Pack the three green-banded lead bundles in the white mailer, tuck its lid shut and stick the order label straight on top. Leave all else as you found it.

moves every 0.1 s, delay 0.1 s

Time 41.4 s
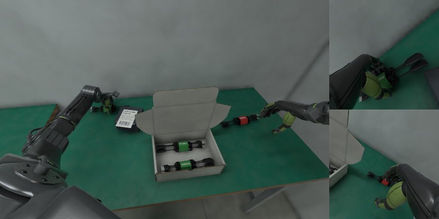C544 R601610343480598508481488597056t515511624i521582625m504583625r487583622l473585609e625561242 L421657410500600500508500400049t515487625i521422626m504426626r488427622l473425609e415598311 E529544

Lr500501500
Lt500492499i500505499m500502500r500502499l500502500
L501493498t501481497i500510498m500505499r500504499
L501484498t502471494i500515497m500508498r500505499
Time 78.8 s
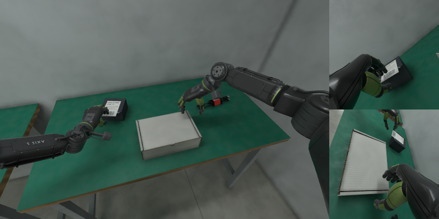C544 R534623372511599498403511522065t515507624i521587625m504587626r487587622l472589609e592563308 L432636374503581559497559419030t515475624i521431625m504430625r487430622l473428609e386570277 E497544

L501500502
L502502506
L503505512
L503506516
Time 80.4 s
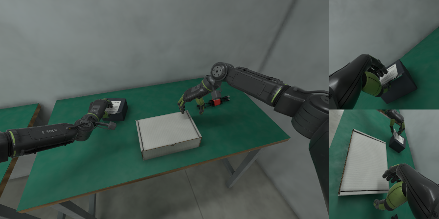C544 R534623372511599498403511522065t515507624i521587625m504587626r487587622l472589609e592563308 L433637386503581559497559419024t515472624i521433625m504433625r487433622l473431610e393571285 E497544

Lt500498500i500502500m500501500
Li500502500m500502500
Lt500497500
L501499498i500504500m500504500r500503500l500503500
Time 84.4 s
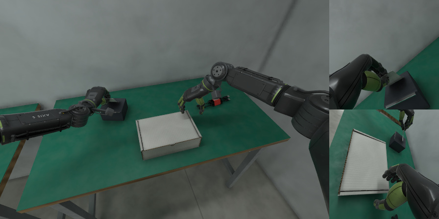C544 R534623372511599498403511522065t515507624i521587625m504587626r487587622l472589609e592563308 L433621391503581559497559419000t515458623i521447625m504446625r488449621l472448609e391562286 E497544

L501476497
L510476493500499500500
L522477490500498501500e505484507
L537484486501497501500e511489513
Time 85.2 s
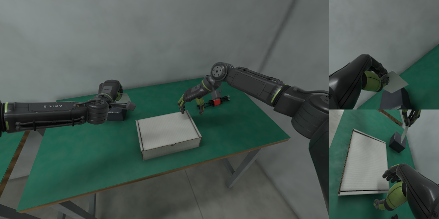C544 R534623372511599498403511522065t515507624i521587625m504587626r487587622l472589609e592564308 L455608383498580560503560420000t515458623i521447625m504446625r488449621l473449609e397554292 E497544

L553500479501495500500e539509525
L552499481501495500500e543509524
L552501481501494501500e549511523
L553501481500493501500e552513520
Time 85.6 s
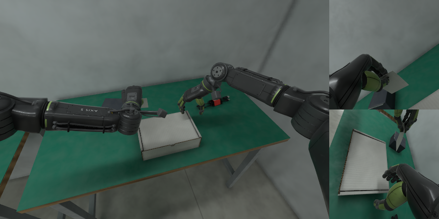C544 R534623372511599498403511522065t515507624i521587625m504587626r487587622l472589609e592563308 L478608374493579560510561421000t515458623i521447625m504446625r488449621l473449609e412556302 E497544

L553501481500492500500e558512517
L549502483501491500500e558513512
L543502485501492501500e554512507
L526500490501495500500e532509502
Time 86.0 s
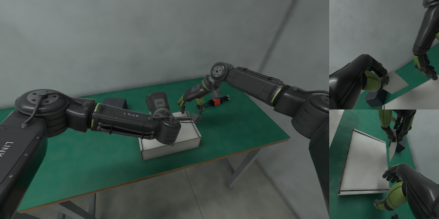C544 R534623372511599498403511522065t515507624i521587625m504587626r487587622l472589609e592563308 L500609367486579560519561423000t515458623i521447625m504446625r488449621l473449609e435561309 E497544

Le510505500
L498498499500500500500
hold
hold
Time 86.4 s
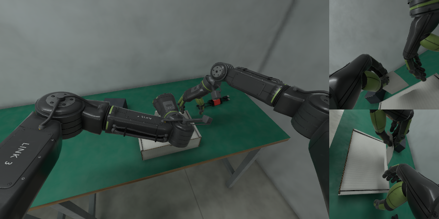C544 R534623372511599498403511522065t515507624i521587625m504587626r487587622l472589609e592563308 L504609365484579559521561424000t515458623i521447625m504446625r488449621l473449609e444564310 E497544

hold
hold
L498499499
hold
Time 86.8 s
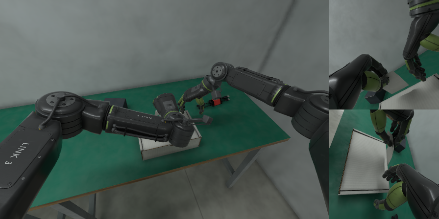C544 R534623372511599498403511522065t515507624i521587625m504587626r487587622l472589609e592563308 L504609365484579559521561424000t515458623i521447625m504446625r488449621l473449609e444563310 E497544

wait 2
L499499499
hold
L499501499
L499504497
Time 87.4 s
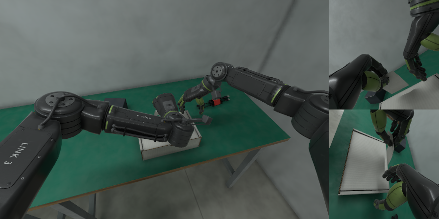C544 R534623372511599498403511522065t515507624i521587625m504587626r487587622l472589609e592563308 L504609365484579559521561424000t515458623i521447625m504446625r488449621l473449609e443563310 E497544

L500509495500501500500
L501515492500502499500
L502517489
L503516487500501500500e506508499
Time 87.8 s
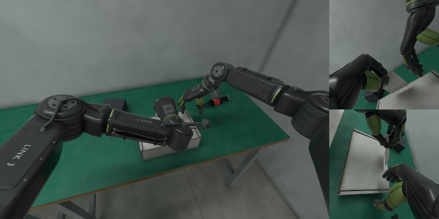C544 R534623372511599498403511522065t515507624i521587625m504587626r487587622l472589609e592563308 L505614364485579559520561424000t515458623i521447625m504446625r488449621l473449609e443566309 E497544

L503516485
L503516485t501490496
R495499498 L502516487i499506497m501502499
R488501497 L501516489
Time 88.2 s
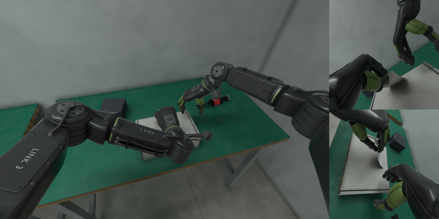C544 R534623372511599498403511522065t515507624i521587625m504587626r487587622l472589609e592563308 L506621358485579560519561423000t515458623i521447625m504446625r488449621l473449609e446570309 E497544

R477504496 L501514492t501491497
R466507495e481502507 L501514493m500503499
R461509493e478503508 L500512494
R462509494e478503507 L500508495
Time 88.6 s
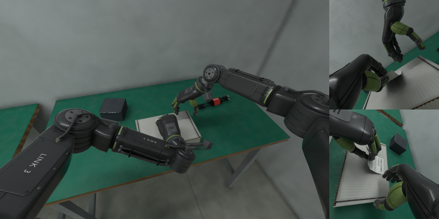C544 R525625371511599497403511522065t515507624i521587625m504587626r487587622l472589609e587564310 L507628355485579559519561423000t515458623i521447625m504446625r488449621l473449609e447576307 E497544

R470511494 L500504497
R480511495
R489512496
R495510498
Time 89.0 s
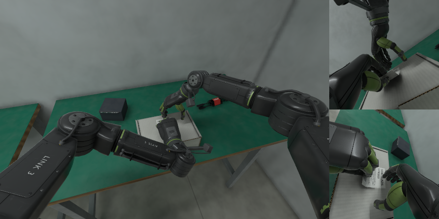C544 R513630369511599497403511522065t515507624i521587625m504587626r487587622l472589609e580566312 L508630354485579560519561423000t515458623i521447625m504446625r488449621l473449609e449577307 E497544

R499506499
R500504498
R500502498
hold
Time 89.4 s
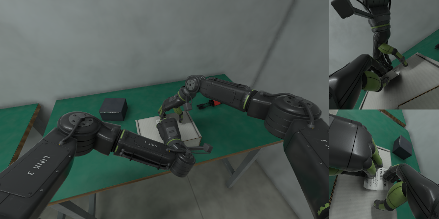C544 R511634368511599497403511522064t515507624i521587625m504587625r487587622l472589609e579568312 L507630354485579559519561423000t515458623i521447625m504446625r488449621l473449609e448577307 E497544

hold
R499501499 Lt500496498i500503499m500501499
R499501499500500500500 L499499499t500499500i500500501m500501500
Lt500502500i500498500m500498500r500498500l500498500
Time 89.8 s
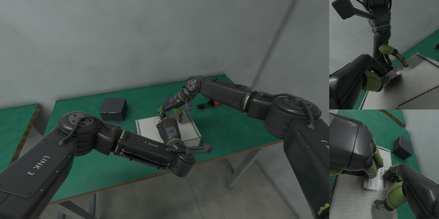C544 R511634369510599498403511522064t515507624i521587625m504586625r487587622l472589609e579568312 L507630354485579559519561423000t515458623i521447625m504446625r488449621l473449609e448577307 E497544

R500501499m500501500 Lt500503500i500497500m500497500r500496500l500496500
Lm500497500
Lt500502500
Rm500502500
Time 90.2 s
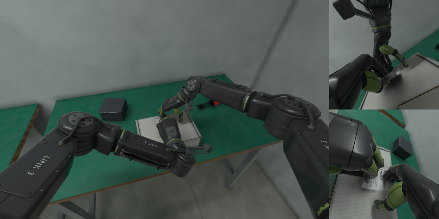C544 R511634369510600498403510522064t515507624i521586625m504586625r487587622l472589609e579569312 L507630354485579559519561423002t515461623i521444625m504443625r488446621l473446609e448577307 E497544

Lt500505500i500497500m500496500r500494500l500494500
Rm500502501 L499498500t500507501i500496500l500492500
Lt500508501r500494501l500492500
Lt500506501
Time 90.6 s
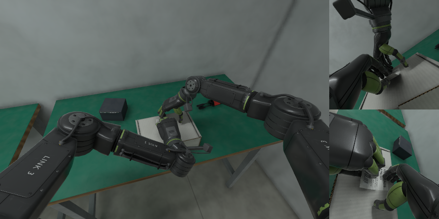C544 R511634369510600498403510522064t515507624i521586625m504586625r487587622l472589609e579569312 L507630354485579559519561423010t515465623i521441625m504440625r488441621l473441609e448577307 E497544

Ri500501500 Lt500507501i500496501m500497500r500496501l500495500
L500498497500501500500t500506500i500496500
L500498494498502499500t500508500i500494500m500494500r500494500l500495500
L501498490496504499500t500505500m500496500l500496500
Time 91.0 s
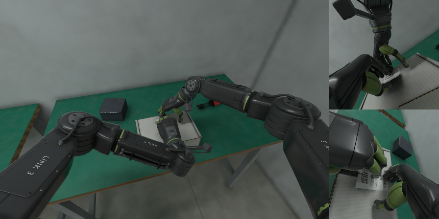C544 R511634369510600498403510522064t515507624i521586625m504586625r487587622l472589609e579569312 L507630354485579560519561423021t515472625i521437626m504437625r488436622l473434610e448577307 E497544

L501498488494506499500t500503500i500494500m500494500r500494500l500494500
L502497487492508498500t499500500l500496500e487490502
Rm500502501 L501495486490510498500t500502500i500494500m500495500r500495500l500495500e484485503
R500501498i500499500 L496490487490510499500e478484502
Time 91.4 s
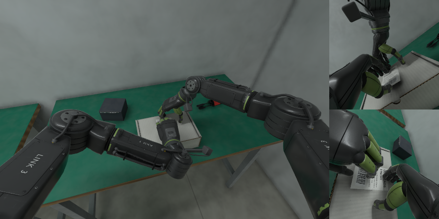C544 R511634369510600498403510522065t515507624i521587625m504586625r487587622l472589609e579569312 L509630349492584553513554417032t515477624i521431625m504431625r488430622l473428610e444575308 E497544

R500501496 L489485488491508498500t500505500i500495500m500495500r500495500l500495500e471485500
R502501491 L473482489493504497500e461483497
R503502485m500502500 L457482491495501497500t500505500i500496500m500495500r500495500l500495500e452482492
R505502480 L450483491496499497500i500497500e446484486
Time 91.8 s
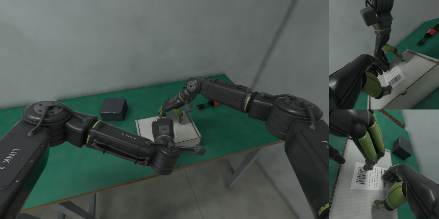C544 R511634367509600498403510522065t515507624i521586625m504587626r487587622l472589609e580568312 L504625344500590543505543410041t515481624i521425625m504425626r488425622l473423610e431568308 E497544

R505502478 L448486491496498497500t500505500i500496500m500495500r500495500l500495500e446484481
R506502478 L448488492496498497500i500496500e445486475
R506502478m501499501 L448488494496498497500t500505500i500495500m500496500r500496500l500496500e445486469
R506502477 L448489495495498497500i500496500m500497500r500496500l500497500e448484464
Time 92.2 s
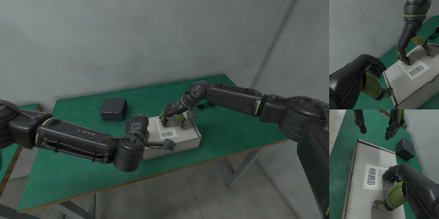C544 R514634360510600498403510522065t515507624i521586625m503589625r487587622l472589609e588568310 L482619340504593537508537407051t515486624i521421625m504420626r488420622l473417610e408561300 E497544

R506502478 L449490497494498497500t500505500i500495500m500495500r500495500l500496500e451482460
R506502478m501499500 L449491499493498496500e455485455
R506503478m501499500e505499498 L448490500493497495500t500505500i500495500m500495500r500496500l500496499e459487450
R505502483e503499499 L448490501493497495500m500496500r500496500e466489450
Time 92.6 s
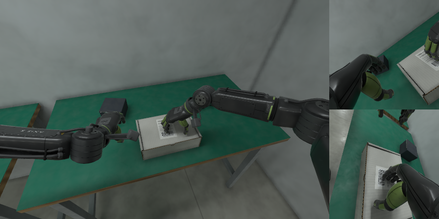C544 R516634351510600499403510523065t515507624i521586625m504588625r487587622l472589609e594566307 L460615339508595529513528405061t515491625i521415625m504415626r487415622l472413610e387554282 E497544

R504502488m500499501 L448492502492497495500t501505500i500495500m500495500r500495500l500495499e473491452
R503502493 L451492503492497495500
L457492504493496496500
L475495502496498498500t500501500
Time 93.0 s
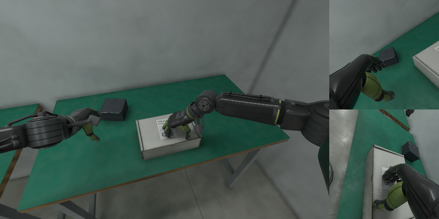C544 R517635347510600499403510523064t515507624i521586625m504587625r487587622l472589609e597566305 L437612340514597519519516403071t515496625i521410625m504410626r487409622l472408608e375551261 E497544

Rm501499500
hold
L502499499
hold
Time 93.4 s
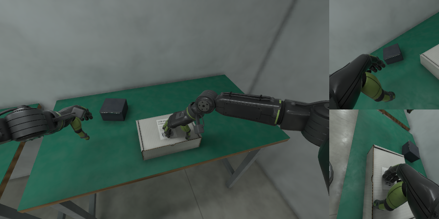C544 R517635347510600498403510522064t515507624i521586625m504587625r487587622l472589609e598566305 L431611341516597516521512403073t515497625i521409625m504409626r487409622l473409609e373551257 E497544

hold
hold
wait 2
R504490498
R507479499499500500500i500501500m500500501r500501500l500501500
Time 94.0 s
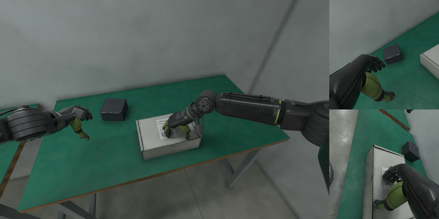C544 R518635347510599498403510522064t515507624i521586625m504586625r487587622l472589609e597566305 L431611340515598516521512403073t515497625i521409625m504409626r487409622l473409609e373551257 E497544

R516470507500505502500m500501500
R526469513499511503500t500499500r500501500
R534475517499516504500
R537483519499517505500i500501500m500501500r500501500l500501500
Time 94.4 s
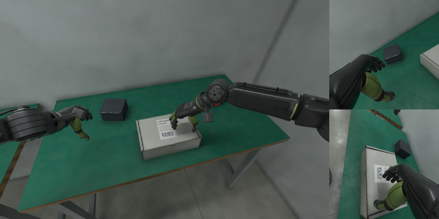C544 R525623350507600496406508533065t515507624i521587625m504587625r487587622l472590609e603562302 L431611340515598516521512403073t515497625i521409625m504409626r487409622l473409609e373551256 E497544

R538488520500518506500t500499500
R538489521500518506500t500499500i500501500m500502500r500502500e517496486 L501499499
R539490520500518505500i500501500r500501500
R538489519500518505500t500499500i500501500r500501500
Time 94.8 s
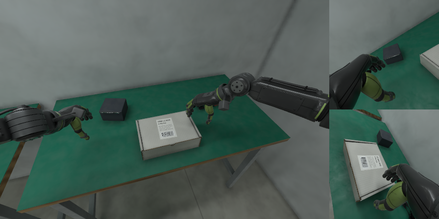C544 R541618359497600495417501556067t515506624i521588625m504588625r487589622l472590609e612559295 L431610340515598516521512403073t515497625i521409625m504409626r487409622l473409609e373550256 E497544

R539489520501518505500t500499500i500501500
R539492520501518505500t500498500i500501500m500501500r500501500l500502499
R540492520501518505500i500501500
R540491520501518505500i500501500r500501500l500503499e507498492
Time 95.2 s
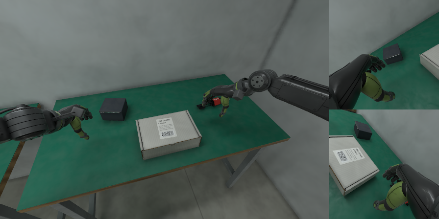C544 R557614369489599498436495577069t515504625i521589625m504589625r487590622l473589609e617559289 L431610340515598516521512403073t515497625i521409625m504409626r487409622l473409609e373550256 E497544

R539491519501518505500i500501500r500501500e506496493
R538492519501517505500t500499500i500501500m500501500r500501500e504497495
R536493518501516504500
R531493516501515504500
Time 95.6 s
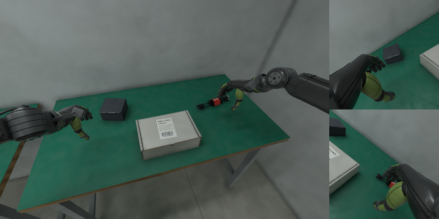C544 R574611378481598502458490590071t515504625i521590625m504590625r487591622l472592608e620558286 L431611340515598516521512403073t515497625i521409625m504409626r487409622l473409609e373551256 E497544

R519496509501509502500
hold
hold
hold
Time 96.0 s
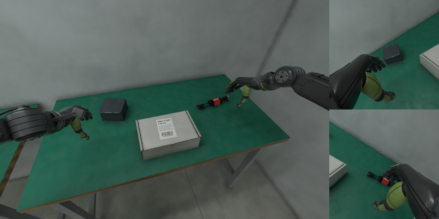C544 R580610381479598505469488594072t515503625i521590625m504590625r487591622l472593608e621558285 L431611340515598516521512403073t515497625i521409625m504409626r487409622l473409609e373551256 E497544

hold
hold
R499499499
hold
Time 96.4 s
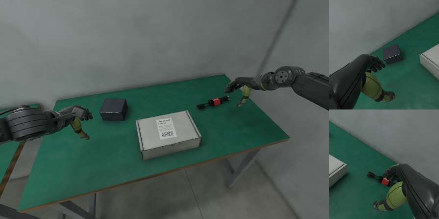C544 R580610381479598505469488594072t515503625i521590625m504590625r487591622l472593608e621558285 L431611340515598516521512403073t515497625i521409625m504409626r487409622l473409609e373551256 E497544

hold
R499498499
hold
hold
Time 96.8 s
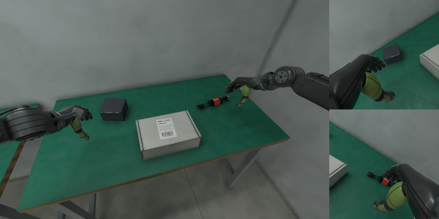C544 R580610381479598505469488594072t515503625i521590625m504590625r487591622l472593608e621558285 L431611340515598516521512403073t515497625i521409625m504409626r487409622l473409609e373551256 E497544

done
